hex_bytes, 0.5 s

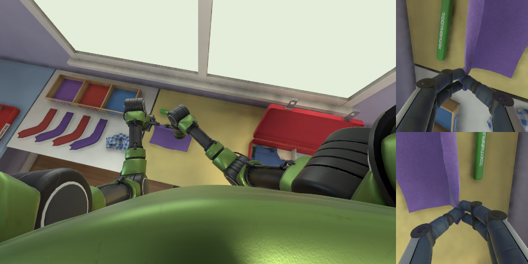R -74 866 350, 9 91 42, 19 -43 88, 0, tips 0 -8 145, 12 4 147, -12 5 147. L -265 866 392, 9 90 42, -19 43 -88, 0, tips 0 9 145, 12 -5 147, -12 -5 147. Base. Head -6 69. Camera 1001, 0 93 36, 100 0 0

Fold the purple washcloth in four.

80283B87D82A800801FFF8008008008008008008008008008007C687C7D97ED80AFEE800800800800800800800800800800800800800800
